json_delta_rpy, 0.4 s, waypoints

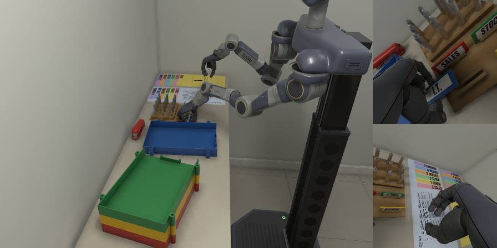R 425 -427 214, 4 -3 -100, 84 -53 5, 20, tips 15 29 124, 23 65 125, 6 64 126, -10 40 66, -21 39 60. L 524 -238 13, -1 2 -100, -99 12 1, 16, tips 17 -24 107, 18 -67 108, 6 -44 67, -10 -41 60, -22 -40 55. Base. Camera 383 1202 868, 9 -85 -52, -99 -10 0

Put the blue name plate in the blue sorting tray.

{"right": {"position": {"x": 0.3, "y": 1.7, "z": -0.1}, "thumb": {"thumb_x": -0.1, "thumb_y": 0.0, "thumb_z": 0.8}, "index": {"index_x": 0.9, "index_y": -0.3, "index_z": 0.8}, "middle": {"middle_x": 0.0, "middle_y": 0.1, "middle_z": 0.0}, "ring": {"ring_x": -0.1, "ring_y": 0.0, "ring_z": -0.2}, "little": {"little_x": 0.2, "little_y": 0.0, "little_z": 0.1}}, "left": {"position": {"x": 0.6, "y": 0.6, "z": 66.8}, "rotation": {"roll": 0.1, "pitch": -0.4, "yaw": 0.0}, "grip": 0.14, "thumb": {"thumb_x": -0.3, "thumb_y": -1.4, "thumb_z": -1.4}, "index": {"index_x": 0.5, "index_y": 3.1, "index_z": -1.1}, "middle": {"middle_x": 0.0, "middle_y": 0.0, "middle_z": 0.1}, "ring": {"ring_x": -0.4, "ring_y": -0.5, "ring_z": -0.7}, "little": {"little_x": 1.0, "little_y": 0.3, "little_z": -0.6}}, "base": {"forward": -0.2, "left": 0.0, "turn_left": 0.0}}
